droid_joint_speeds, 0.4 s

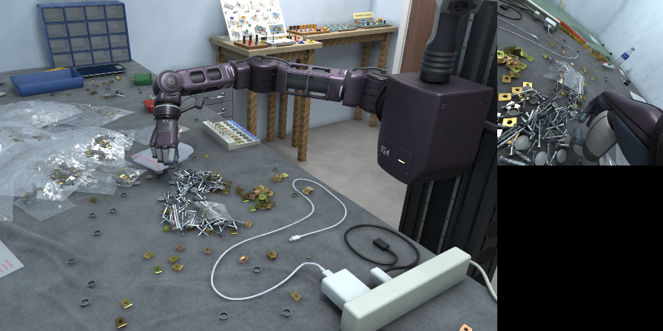R joints 97 37 -101 51 132 -72 -62, 606 -202 52, -5 2 -100, 35 94 0, 3, tips 15 29 90, 15 51 92, 5 37 62, -8 34 55, -18 33 50. Torso joints 432. Base. Camera 726 705 512, -29 -84 -45, -95 32 1

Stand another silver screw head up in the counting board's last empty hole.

[-0.08, -0.09, 0.04, -0.19, 0.04, -0.10, -0.08, 0.97, 0.000, 0.000, 0.000, 0.000, 0.000, 0.000, 0.000, 0.000, 0.000, 0.000, 0.000, 0.000, 0.000, 0.000, 0.000, 0.000, 0.000, 0.000, 0.000]
